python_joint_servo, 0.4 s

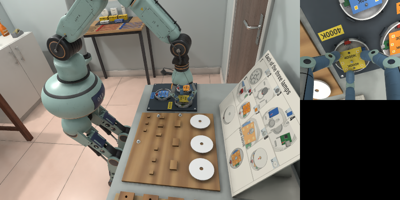R joints 6 38 93 1 41 -49, 517 -53 47, -1 0 -100, 74 67 -1, 44, tips 0 -29 146, 26 15 147, -26 15 147. Torso joints 264. Base. Camera 596 -784 617, -25 75 -61, 97 20 -14
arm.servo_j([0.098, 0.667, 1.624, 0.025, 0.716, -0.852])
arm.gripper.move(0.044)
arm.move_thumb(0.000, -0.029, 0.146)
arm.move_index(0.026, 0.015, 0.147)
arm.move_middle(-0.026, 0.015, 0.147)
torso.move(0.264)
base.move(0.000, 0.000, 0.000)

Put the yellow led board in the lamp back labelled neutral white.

arm.servo_j([0.097, 0.672, 1.624, 0.026, 0.710, -0.843])
arm.gripper.move(0.029)
arm.move_thumb(0.000, -0.014, 0.141)
arm.move_index(0.007, 0.004, 0.138)
arm.move_middle(-0.006, 0.004, 0.138)
